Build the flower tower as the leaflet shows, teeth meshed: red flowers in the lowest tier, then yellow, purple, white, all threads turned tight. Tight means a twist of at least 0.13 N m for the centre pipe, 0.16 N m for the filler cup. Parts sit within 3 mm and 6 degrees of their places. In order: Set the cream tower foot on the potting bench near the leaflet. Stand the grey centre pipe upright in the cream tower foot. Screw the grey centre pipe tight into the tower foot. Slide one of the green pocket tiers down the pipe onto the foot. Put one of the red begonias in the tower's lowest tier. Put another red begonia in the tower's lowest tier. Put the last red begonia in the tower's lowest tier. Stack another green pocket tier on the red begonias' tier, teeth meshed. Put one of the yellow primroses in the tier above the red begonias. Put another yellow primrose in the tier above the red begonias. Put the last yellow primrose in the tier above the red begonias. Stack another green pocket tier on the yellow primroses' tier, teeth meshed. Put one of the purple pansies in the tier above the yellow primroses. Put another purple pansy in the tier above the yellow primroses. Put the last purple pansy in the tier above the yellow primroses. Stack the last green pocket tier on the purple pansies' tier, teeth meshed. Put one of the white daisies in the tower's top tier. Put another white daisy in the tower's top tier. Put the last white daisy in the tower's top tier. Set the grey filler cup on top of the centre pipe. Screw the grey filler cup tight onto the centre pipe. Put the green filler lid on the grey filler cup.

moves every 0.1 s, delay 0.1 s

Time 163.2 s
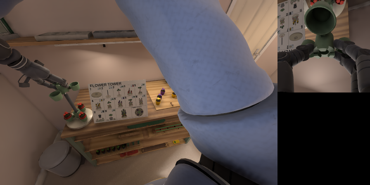C539 R386580364509589546401501517040t500468677i515530678m485530678e479458330 E475539

R498510500
R501511499t500506498
R501516498
R500521499
R499528499e490516508
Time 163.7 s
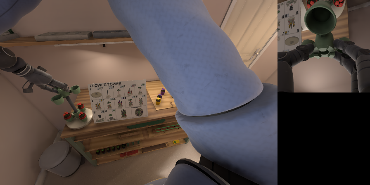C539 R385588364509588546401501517040t500468677i515530678m485530678e476463332 E475539

R500535499e488519509
R500539499e487523511
R500540499e488529518
R500540499e489531520
R500538499e488528514
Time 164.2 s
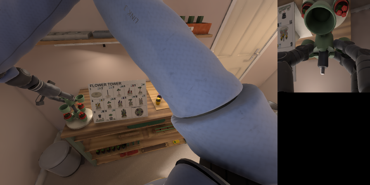C539 R385609364509589546401501517040t500468677i515530678m485530678e470474338 E475539

R500533499e489523509
R500527499e491519507
R500518499
R500513499
R500508499
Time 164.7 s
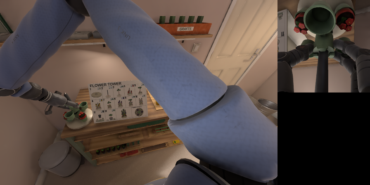C539 R385625364509589546401501517040t500467677i515530678m485529678e464485343 E475539

R500504499t500505499i500497499m500498500
Rt500502500i500499500m500499500
Rt500499500i500501500m500501500
R500498499t500498500i500502500m500502500
Rt500497500i500504500m500504500
Rt500496500i500505500m500505500
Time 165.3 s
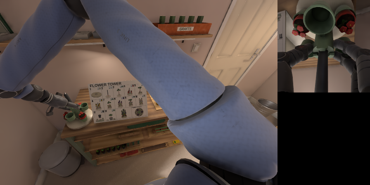C539 R385627364508589546401501517044t500465677i515531678m485531678e464487344 E475539

hold
Rt500499500i500503500m500503500
hold
R501499499
hold
R501499500
hold
